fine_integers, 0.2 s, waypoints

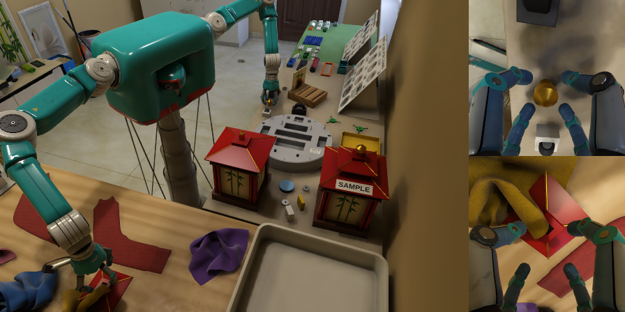R 406 -621 78, 0 0 -100, -33 94 0, 64, tips 0 -38 123, 38 0 123, 0 38 123, -39 0 123. L 226 472 28, 1 0 -100, 35 94 1, 46, tips 0 30 123, 30 0 123, 0 -30 123, -30 0 123. Base. Camera 967 -697 872, -49 57 -66, 78 63 -2
40638,-62057,7836,-5257,30947,58,6350,0,-3841,12310,3818,0,12284,0,3850,12320,-3879,0,12331,22571,47250,2805,5598,30850,67,4613,0,2996,12297,3003,0,12300,0,-2957,12344,-2976,0,12284,0,0,0

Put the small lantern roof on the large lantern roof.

40576,-62585,7532,-5372,30982,-4,6416,0,-3913,12312,3830,0,12279,0,3931,12320,-3923,0,12334,22554,47299,2838,5593,30849,75,4627,0,3005,12296,3012,0,12294,0,-2920,12335,-2986,0,12279,0,-2,5
